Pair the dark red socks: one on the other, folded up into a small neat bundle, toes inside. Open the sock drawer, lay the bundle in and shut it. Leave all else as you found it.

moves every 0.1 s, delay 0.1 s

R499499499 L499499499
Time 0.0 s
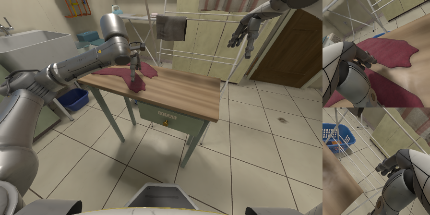C547 R578539365500600500503500600103t509490633i525612635m507613635r489613631e637532290 L468574381500600500497500400104t509510633i525388635m506387635r489387631e391556321

R500498499 L499498499
R500494499e499496502 L499494499e501496501
R500489499e499491502 L500489499e501491501
R499484498e499486502 L500484499e501485500
R499480498e499481502 L499480499e501482500
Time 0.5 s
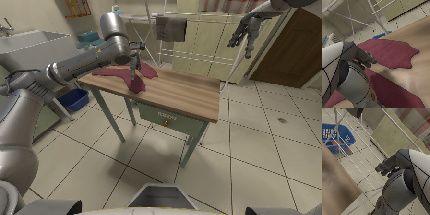C547 R578539365500600500503500600103t509490633i525612635m507613635r489613631e637531290 L468574381500600500497500400104t509510633i525388635m506387635r489387631e391555321

R499476499e499478502 L499476499e501478500
R500472499e498476503 L500473499e501476501
R500470499e497476503 L500471499e502475501
R499475499e498479503 L499475499e501479501
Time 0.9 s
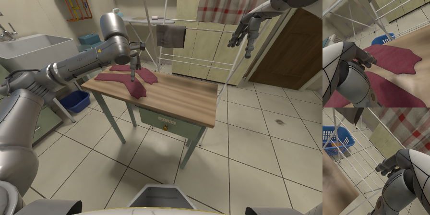C547 R578538365500600500503500600103t509490633i525612635m507613635r489613631e637530290 L468573381500600500497500400104t509510633i525388635m506387635r489387631e391554321

R499479499e499481502 L499479499e501481500
R499479499e499480501 L500479499e501480500
R499479499e499481502 L500479499e501481501
R499479499e499481502 L499478499e501481500
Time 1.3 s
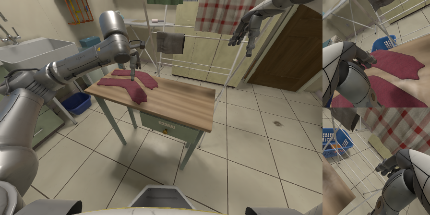C547 R578537365500600500503500600103t509490633i525612635m507613635r489613631e637530290 L468572381500600500497500400104t509510633i525388635m506387635r489387631e391554321

R500478499e499480502 L499478499e501479500
R500477498e499479502 L499478499e501479500
R499477498e499479502 L500477499e501479501
R499477499e499479502 L500477499e501479501
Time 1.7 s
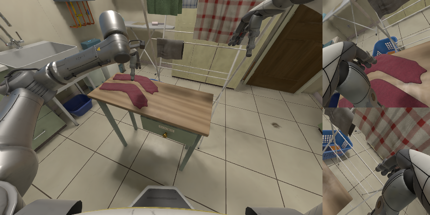C547 R578537365500600500503500600103t509490633i525612635m507613635r489613631e637530290 L468572381500600500497500400104t509510633i525388635m506387635r489387631e391554321

R499478499e499480502 L499478499e501479500
R500477499e499479502 L499477499e501479500
R499476499e499478502 L499476498e501478501
R499476499e499479502 L500477498e501479501
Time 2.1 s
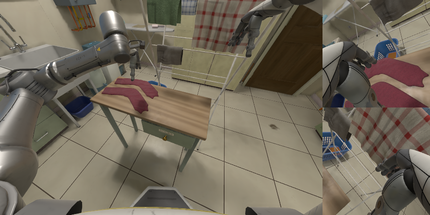C547 R578537365500600500503500600103t509490633i525612635m507613635r489613631e637530290 L468572381500600500497500400104t509510633i525388635m506387635r489387631e391554321

R499478498e499480502 L500478499e501480501
R500479498e499481502 L500479499e501480501
R500479499e499481502 L499479499e501480500
R499480499e499481502 L499480499e500481500
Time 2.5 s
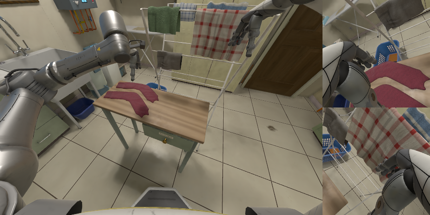C547 R578537365500600500503500600103t509490633i525612635m507613635r489613631e637530290 L468572381500600500497500400104t509510633i525388635m506387635r489387631e391554321

R499483499e500483501 L499483499e500483500
R499487499e500487501 L499488499e500488500
R500492499 L499493499e502494501
Le502499501
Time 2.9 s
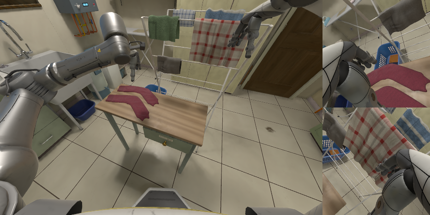C547 R578539365500600500503500600103t509490633i525612635m507613635r489613631e637531289 L468574381500600500497500400104t509510633i525388635m506387635r489387631e391556321

R499499499
hold
hold
hold
B500502499
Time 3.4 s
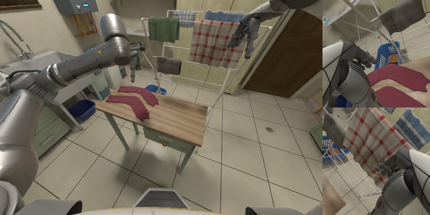C547 R578539365500600500503500600103t509490633i525612635m507613635r489613631e637532289 L468574381500600500497500400104t509510633i525388635m506387635r489387631e391557321

B500508496
B500517492
L497499499 B501526488
B501535484
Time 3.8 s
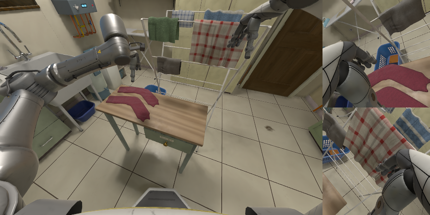C547 R577539365499600500503500600103t509490633i525612635m507613635r489613631e636531290 L467574381500600500497500400104t509510633i525388635m506387635r489387631e389557321

B501544480
B502551476
B503557473
B503562471
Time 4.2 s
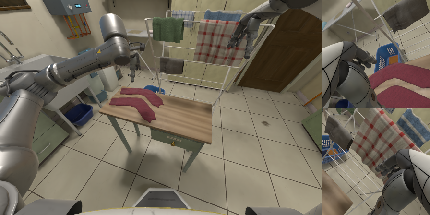C547 R577539365500600500503500600103t509490633i525612635m507613635r489613631e637532290 L468574381500600500497500400104t509510633i525388635m506387635r489387631e390557321

R499499499 B503565469
B503568468
B503569468
B503569468
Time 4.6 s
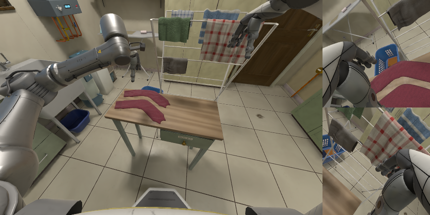C547 R578539365500600500503500600103t509490633i525612635m507613635r489613631e637532289 L468574381500600500497500400104t509510633i525388635m506387635r489387631e391557321

B503567469
B502564470
B502560472
B502554474
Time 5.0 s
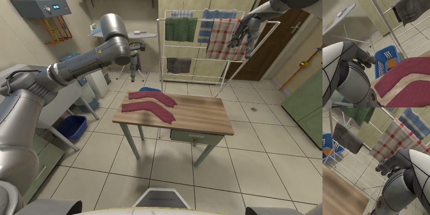C547 R578539365500600500503500600103t509490633i525612635m507613635r489613631e638532289 L468574381500600500497500400104t509510633i525388635m506387635r489387631e392557321

B502548477
B501541481
B501532485
B501523489
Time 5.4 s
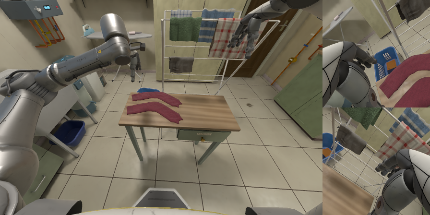C547 R578539365500600500503500600103t509490633i525612635m507613635r489613631e638531289 L468574381500600500497500400104t509510633i525388635m506387635r489387631e392557321

B500514493
hold
hold
hold
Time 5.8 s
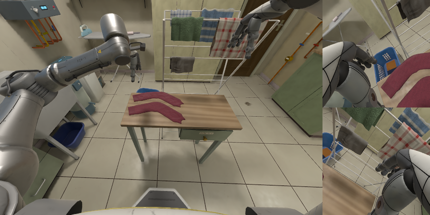C547 R578539365500600500503500600103t509490633i525612635m507613635r489613631e638531289 L468574381500600500497500400104t509510633i525388635m506387635r489387631e391557321

hold
hold
hold
hold
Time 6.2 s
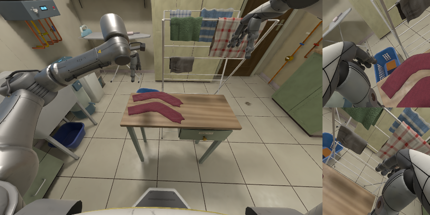C547 R578539365500600500503500600103t509490633i525612635m507613635r489613631e637531289 L468574381500600500497500400104t509510633i525388635m506387635r489387631e391557321

hold
R498503500500498500500m500499500r500499500 L498501501500502500500t500499500i500501500m500501500r500501500
R495509502500496500500t501504501i500496501m500496500r500496500 L496504503500505500500t501496501i500504501m500504500r500504500
R492517506500494500500t501507501i500493501m500493500r500493500 L492508506500508500500t501493500i500507500m500508500r500507500
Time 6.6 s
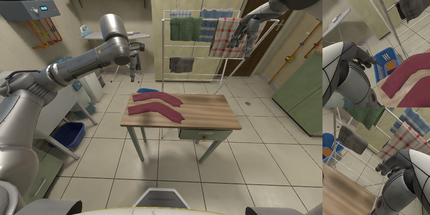C547 R577541366500600500500500600103t509491633i525611635m507611635r489611631e637533290 L467575382500600500493500400103t509508633i525390635m506389635r489388631e390557321

R489523508500491500500t502510500i500490500m500490500r500491500 L489512509500511500500t501491500i500509500m500510500r500510500
R486530510500488500500t502510500i500490499m500490500r500490500 L487515513500515500500t502490500i500510500m500510500r500510500
R484534512501487500500t502510500i500491499m500489500r500489500 L485518514501517499500t502490500i500509500m500510500r500510500
R484536513501487500500t502509500i500491500m500489500r500489500 L484519514501518499500t502490500i500510500m500510500r500510500
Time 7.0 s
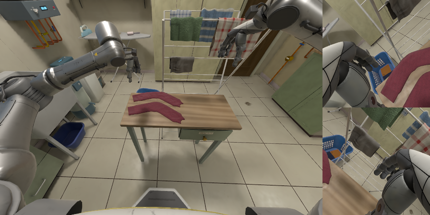C547 R572554371500600500484500599077t511504634i525597635m506598635r489599631e637540292 L462581387500600500473499404077t511496634i525402636m506402635r489401631e385561316

R484537512500486500500t502510500i500490500m500489500r500489500 L484519515500518500500t502490500i500510500m500511500r500511500
R485537512500486500500t502510500i500494500m500494500r500495500 L484518515500517500500t502490500i500511500m500511500r500511500
R485537512500486501500t501503500i500495500m500495500r500495500 L485517515501517499500t502489500i500511500m500511500r500511500
R485535513501487501500t500503500i500496500m500496500r500496500 L485518515501517499500t502490500i500506500m500506500r500506500
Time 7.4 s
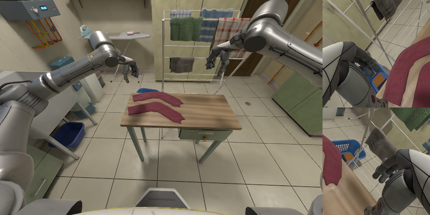C547 R565570376500600499463501593056t513515634i525588635m506588635r489589631e635550295 L456590394500600500448500415050t513483634i525416636m506416635r489415631e381564313

R484535513501487500500t500503500i500497500m500498500 L485518515501518500500t500498500i500505500m500505500r500505500
R484536512500486500500t501515498i500492499m500496499 L485519514500518500500t500498500i500504500m500504500r500504500
R484536512500486500500t500501500i500499500m500499500 L485518514500517500500t500501500i500501500m500501500
R485536512501486500500 L485518515501517500500t501491499i500505499m500502499
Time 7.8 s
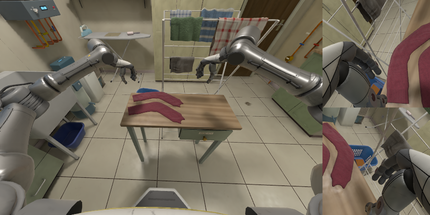C547 R558586382500600499445501583043t514523633i525581635m506584635r489585631e630560300 L449598401500600499427500431041t514479634i525421636m506421635r489421631e382566313

R485536512501486501500 L484518515501518500500t500500501i500501500m500501500
R485536512501487501500 L485518514500518500500t500500501i500501500m500501500
R485536513500487500500 L485517514500517501500t500502500i500499500
R486532511500488500500 L487515513501516501500t500499500i500499500
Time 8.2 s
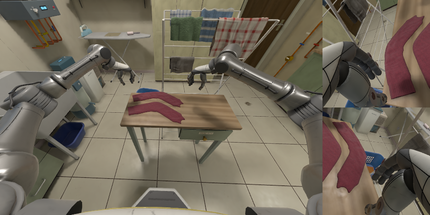C547 R552602388500600499429501570051t513517634i525584635m506584635r489585631e624569304 L443607408500600499412500453038t514477634i525423635m506422635r489422631e389568318

R488526509501490500500e485512510 L489513511501513500500
R492518506501493500500e488508508 L492509507500509500500
R495510503501495500500e492505505 L495504504500506501500
R497505500 L498500501501503501500
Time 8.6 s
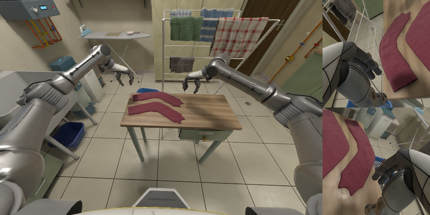C547 R548611392500600500421500561051t513517634i525584635m506584635r489585631e620572307 L439611412500600500406500467037t514476634i525422635m506422635r489422631e395567321

R500501499
L500499498
L500499498500500500500
hold
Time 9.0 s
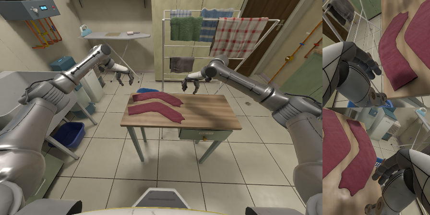C547 R547612392500600500421500561051t513517634i525584635m506584635r489585631e620572307 L439612412500600500405500468037t514476634i525422635m506422635r489422631e395567322

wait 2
R501498498 L501498497
hold
R500498498 L500498498
hold
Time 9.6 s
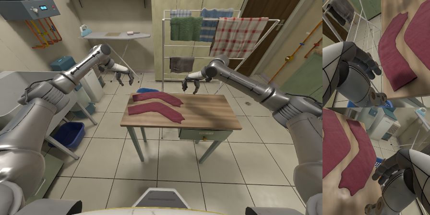C547 R548611392500600500421500561051t513517634i525584635m506584635r489585631e620572307 L439611412500600500405500468037t514476634i525422635m506422635r489422631e395567322

L500499499
R497502499 L502502498
R492506500 L505506496
R483513500500501501500 L511513493
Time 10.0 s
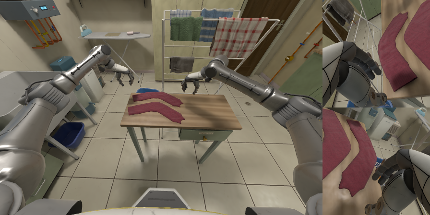C547 R546613392500600500421500561051t513517634i525584635m506584635r489585631e619573308 L440613412500600500405500468037t514476634i525422635m506422635r489422631e395568321

R473520501 L517520489500500499500
R468526501501501501500 L519526488
R468528501 L518529489501501499500
R476529500501501501500 L515529491
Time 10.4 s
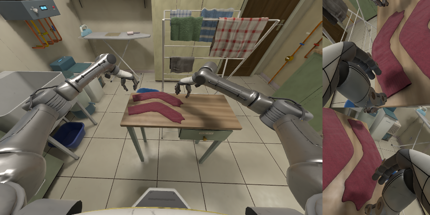C547 R534623393499600500422499562051t513517634i525584635m506584635r489585631e611581311 L447624407501600500405501468037t514476634i525422635m506422635r489422631e395576319

R486528499 L510527494500500499500e506513498
R494523498 L505522496
R499515499 L502515498
R500508499 L500508498
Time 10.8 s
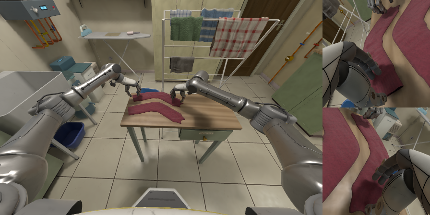C547 R530634393498600501422498563051t513517634i525584635m506584635r489585631e608587310 L450634406502600500405502468037t514476634i525422635m506422635r489422631e396581318

R500502499 L500502498
hold
hold
R500500499 L500500499
R500502499 L500502499
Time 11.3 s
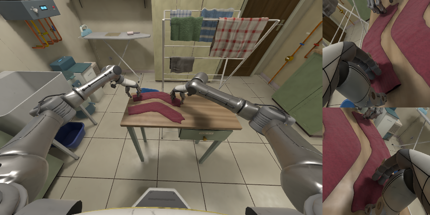C547 R530635393498600501422498563051t513517634i525584635m506584635r489585631e608587310 L450635406502600500405502468037t514476634i525422635m506422635r489422631e396581318

R500504499 L501503499
R501504499 L501503499
R501504499 L500504498
R501504498 L500504498
